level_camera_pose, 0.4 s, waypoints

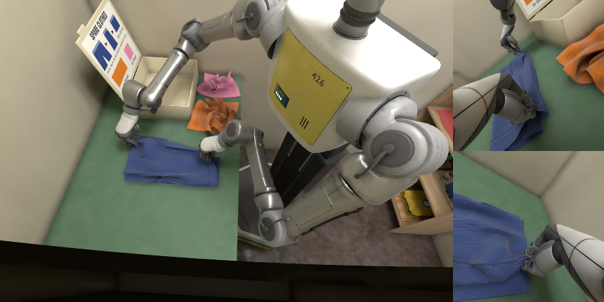R -375 840 523, 0 100 0, -55 0 -84, 0, tips 17 40 135, 25 54 136, 7 53 136, -11 51 132. L -41 840 466, 0 100 -1, 100 0 -6, 0, tips 17 -43 135, 26 -54 136, 6 -53 136, -11 -52 131. Base. Camera 1654, 3 87 50, 100 -3 0
R406710381500600500445500416000t500500500i500500500m500500500r500500500 L490710367500600499600500494000t500500500i500500500m500500500r500500500 B500500500

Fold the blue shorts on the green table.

R405708382501600500444500417000t505536483i495480490m498490494r500501500 L491708366t505465482i494520490m499511494
